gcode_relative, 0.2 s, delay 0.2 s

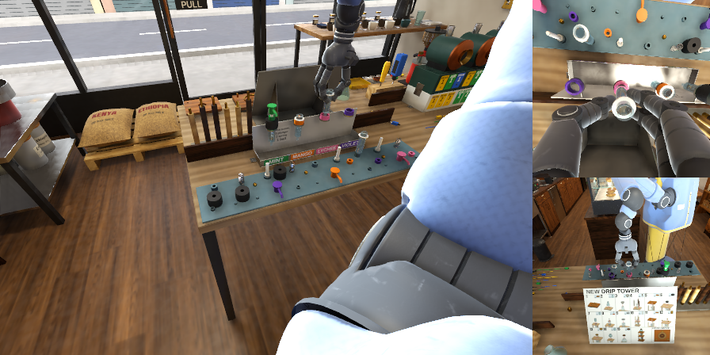R 559 -829 1018, 4 4 -100, 42 91 6, 14, tips 0 -19 176, 15 17 178, -15 18 178. Base. Camera 114 -67 1374, 54 -52 -66, -70 -71 0

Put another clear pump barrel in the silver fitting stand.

G91 G1 X0.9 Y-0.2 Z-5.7 A0.2 B-0.1 C0.0 S0.0
